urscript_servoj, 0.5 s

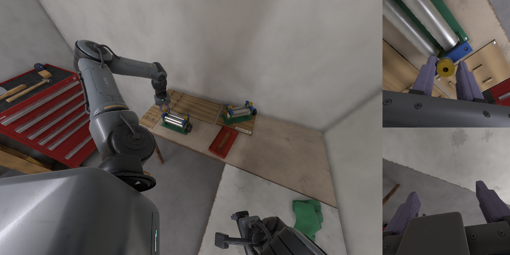R joints 135 0 -119 122 -43 25 -149, 319 24 243, 0 0 -100, 0 -100 0, 94. L joints 56 122 -94 92 -55 16 162, 81 738 125, 0 0 -100, -99 -13 0, 35. Torso joints 644. Base. Head 82 52. Camera 171 74 754, 9 61 -79, 99 -14 0
servoj([2.3544, -0.0077, -2.0797, 2.1238, -0.7452, 0.4299, -2.6051]) # right
rq_move(0) # right
servoj([0.9688, 2.1272, -1.6407, 1.6059, -0.9639, 0.2840, 2.8296]) # left
rq_move(160) # left
set_torso([0.644])
set_base([0.000, 0.000, 0.0000])
set_head([1.4257, 0.9115])

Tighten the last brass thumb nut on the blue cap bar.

servoj([0.9235, 2.1263, -1.6292, 1.6110, -0.9292, 0.3006, 2.6452]) # left
rq_move(255) # left
set_base([0.000, 0.000, -0.0002])
set_head([1.4235, 0.9116])
